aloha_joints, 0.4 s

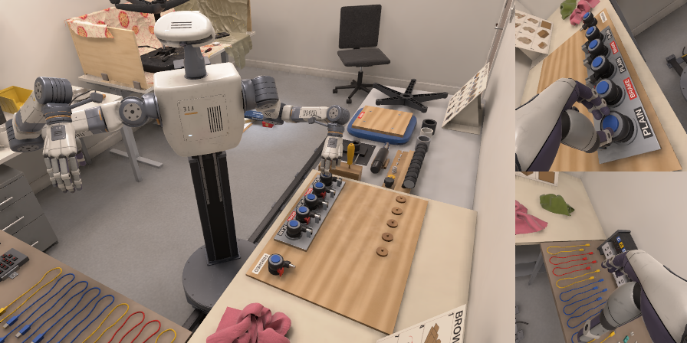R joints 26 86 18 130 91 -98 39, 379 -365 416, 0 0 -100, 100 0 0, 96, tips 15 -12 123, 21 106 124, 4 106 125, -13 107 122, -28 104 102. L joints -50 16 67 127 87 -90 -63, 155 453 95, 0 0 -100, -83 56 0, 19, tips 15 -29 124, 24 -63 126, 7 -64 125, -10 -40 66, -21 -39 60. Torso joints 729. Base. Camera 1268 -71 959, -80 17 -58, 25 97 -5
[-0.870, 0.272, 1.173, 2.221, 1.522, -1.568, -1.106, 0.20, 0.015, -0.029, 0.124, 0.024, -0.063, 0.126, 0.007, -0.064, 0.125, -0.010, -0.040, 0.066, -0.021, -0.039, 0.060, 0.455, 1.499, 0.309, 2.272, 1.592, -1.707, 0.685, 1.00, 0.015, -0.012, 0.123, 0.021, 0.106, 0.124, 0.004, 0.106, 0.125, -0.013, 0.107, 0.122, -0.028, 0.104, 0.102, 0.729, 0.000, 0.000, 0.000]

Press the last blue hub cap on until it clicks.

[-0.870, 0.269, 1.169, 2.218, 1.518, -1.566, -1.111, 0.05, 0.015, -0.036, 0.124, 0.024, -0.054, 0.126, 0.007, -0.055, 0.125, -0.010, -0.040, 0.066, -0.021, -0.040, 0.060, 0.455, 1.499, 0.308, 2.272, 1.592, -1.706, 0.685, 1.00, 0.015, -0.012, 0.123, 0.021, 0.106, 0.124, 0.004, 0.106, 0.125, -0.013, 0.107, 0.122, -0.028, 0.104, 0.102, 0.729, 0.000, 0.000, 0.000]
